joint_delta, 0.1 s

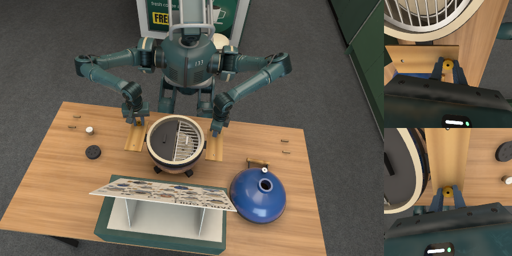R joints 113 45 -93 104 -71 98 -132, 430 -184 963, 1 1 -100, 21 -98 0, 23. L joints 136 35 -125 103 -55 79 128, 436 169 963, 1 -1 -100, -97 24 -1, 23. Torso joints 256. Base. Camera 1043 63 1879, -56 0 -83, -9 99 5

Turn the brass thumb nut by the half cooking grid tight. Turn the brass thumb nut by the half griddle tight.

R516500479499509488780498 L463520553502466529237497 B500500500
